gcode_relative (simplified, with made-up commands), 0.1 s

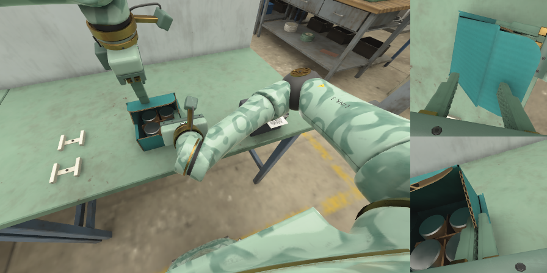R 525 -61 86, 94 -3 -33, -4 -100 -3, 2. L 533 14 189, 18 -1 -98, -98 1 -18, 52. Base. Head -20 54. Camera 190 -25 421, 55 -20 -81, -34 -94 0

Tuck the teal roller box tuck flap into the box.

T1 G91 G1 X0.0 Y0.0 Z0.0 A0.0 B0.0 C0.0 S0.5
T2 G91 G1 X-2.5 Y-0.2 Z-6.8 A0.0 B0.0 C0.0 S54.1
